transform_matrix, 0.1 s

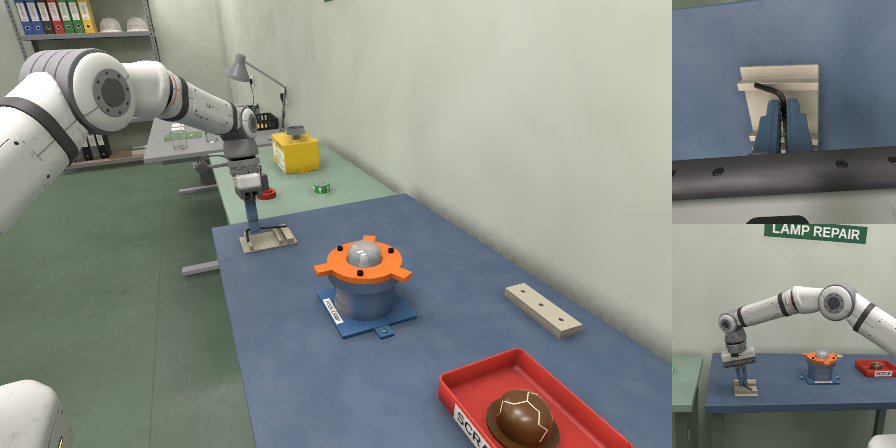R 494 519 40, 0 -20 -98, 1 98 -20, 6. Camera 385 -311 419, 31 85 -42, 93 -36 -4
matrix: -1.000 0.012 -0.004 0.494 0.012 0.980 -0.199 0.519 0.001 -0.199 -0.980 0.040; gripper: 0.006

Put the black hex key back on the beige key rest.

matrix: -1.000 0.021 -0.001 0.495 0.021 0.998 -0.064 0.522 0.000 -0.064 -0.998 0.034; gripper: 0.007
